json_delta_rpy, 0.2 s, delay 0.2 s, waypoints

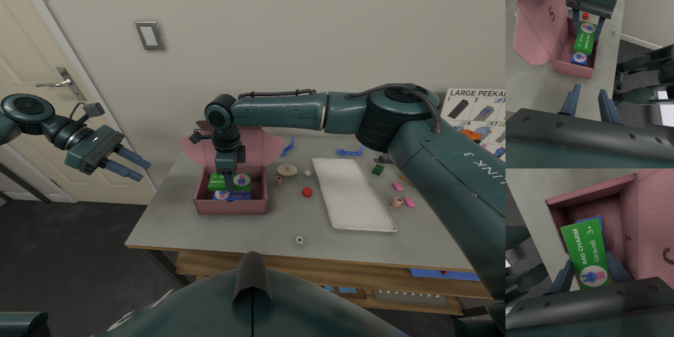R 458 64 117, 0 0 -100, 100 -1 0, 57. L 423 285 188, 0 -70 -71, -100 0 0, 34. Base. Head 0 43. Camera 112 0 484, 73 0 -68, 0 -100 0

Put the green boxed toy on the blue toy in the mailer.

{"right": {"position": {"x": 6.6, "y": -0.7, "z": -33.1}, "rotation": {"roll": 0.1, "pitch": -0.1, "yaw": 0.0}, "grip": 0.50}, "left": {"position": {"x": 0.1, "y": -0.2, "z": 0.5}, "rotation": {"roll": 0.2, "pitch": 0.1, "yaw": 0.4}}, "base": {"forward": 0.3, "left": 0.5, "turn_left": 0.0}, "head": {"pan": 0.1, "tilt": 0.0}}
